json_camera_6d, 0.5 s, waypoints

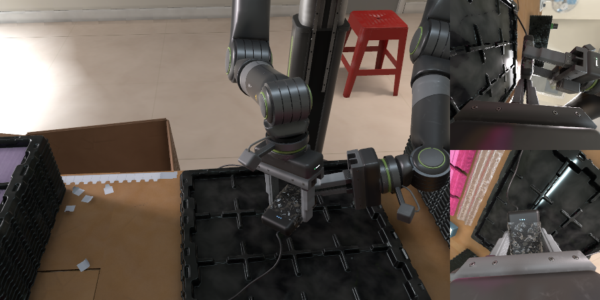R 118 102 722, 12 85 51, -72 -28 64, 61. L 163 71 749, -96 18 19, -26 -74 -62, 5. Camera 665, 0 -76 -65
{"right": {"position": [0.118, 0.102, 0.722], "rotation": [-0.686, 0.441, -0.578, -0.718, -0.281, 0.637], "gripper": 0.061}, "left": {"position": [0.163, 0.071, 0.749], "rotation": [-0.028, 0.643, -0.765, -0.261, -0.744, -0.615], "gripper": 0.005}}

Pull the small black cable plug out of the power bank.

{"right": {"position": [0.118, 0.101, 0.721], "rotation": [-0.687, 0.440, -0.579, -0.717, -0.282, 0.637], "gripper": 0.052}, "left": {"position": [0.170, 0.064, 0.754], "rotation": [-0.030, 0.644, -0.764, -0.263, -0.743, -0.616], "gripper": 0.000}}
